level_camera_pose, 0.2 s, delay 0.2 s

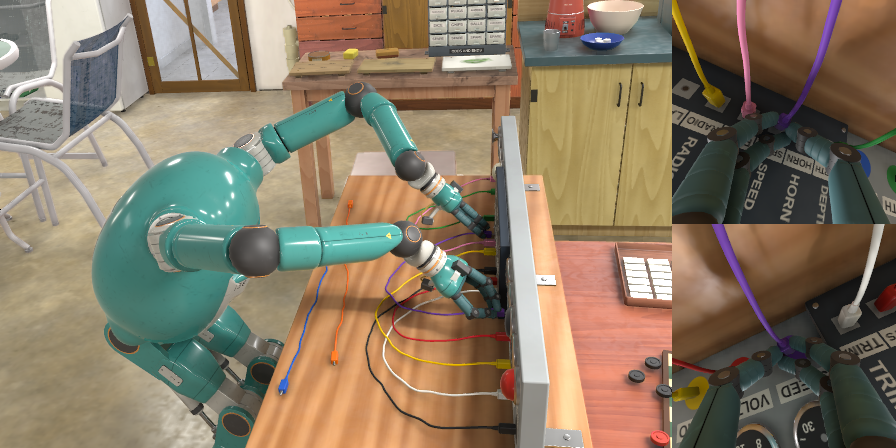R 244 836 1151, 72 69 -10, 40 -30 87, 0, tips 0 -10 145, 12 13 147, -12 0 143. L 284 835 1475, 70 69 -16, -6 28 96, 0, tips 0 10 145, 12 -13 147, -12 1 144. Base. Camera 1717, -4 47 88, 100 8 0
R561709538572569490540470587000t500500500i500500500m500500500 L571709619570569484494528596000t500500500i500500500m500500500 B500500500

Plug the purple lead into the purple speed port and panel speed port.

R563709537572569490540470587000t500515493i500481491m500495497 L573709618570569484494528596000t500486493i500518492m500505497
